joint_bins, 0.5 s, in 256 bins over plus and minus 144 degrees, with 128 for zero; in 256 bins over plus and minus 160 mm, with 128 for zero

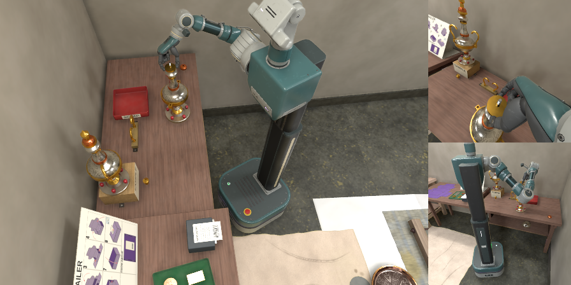R joints -41 36 69 122 84 -81 3, 277 -449 1078, 10 36 -93, 97 -23 2, 31, tips 15 14 124, 15 74 125, 7 45 63, -10 43 56, -22 42 51. Torso joints 814. Base. Camera 638 576 2165, -26 -45 -86, -86 50 0

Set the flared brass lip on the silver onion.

128 128 128 128 128 128 128 92 127 111 130 126 144 131 128 128 128 128 128 128 128 128 128 128 128 128 128
